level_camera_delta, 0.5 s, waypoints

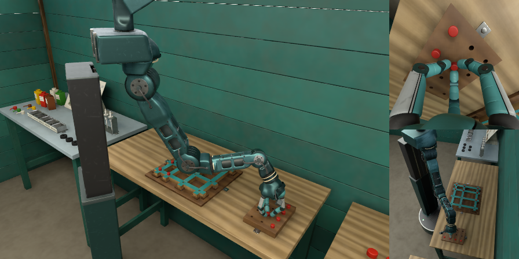R 317 796 920, 0 100 0, -88 0 48, 16, tips 0 -16 152, 14 8 152, -14 8 152. Base. Camera 836, 1 43 90, 100 -2 0

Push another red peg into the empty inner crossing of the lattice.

R501502501500500500484t500512495i485491492m515491492 B500500500
